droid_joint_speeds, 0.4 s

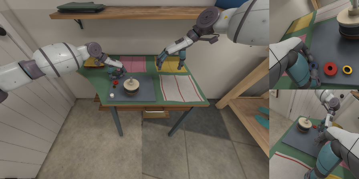R joints -33 128 63 96 -46 56 122, 745 -208 896, -1 0 -100, 9 100 0, 96, tips 21 -1 153, 34 116 155, 9 116 155. L joints 110 44 -81 89 98 -55 -27, 809 124 753, -7 -2 -100, -41 91 1, 14, tips 24 -33 133, 26 -81 135, 8 -54 93. Torso joints 289. Base. Head 0 48. Camera 254 0 1236, 67 0 -74, 0 -100 0

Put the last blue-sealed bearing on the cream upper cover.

[0.00, 0.00, 0.00, 0.00, 0.00, 0.00, 0.00, 0.19, 0.000, 0.000, 0.000, 0.000, 0.000, 0.000, 0.000, 0.000, 0.000, 0.00, 0.00, 0.00, 0.00, 0.00, 0.00, 0.00, 0.92, 0.000, -0.003, -0.002, 0.001, 0.002, -0.002, 0.000, 0.003, -0.010, 0.000, 0.000, 0.000, 0.000, 0.00, 0.00]
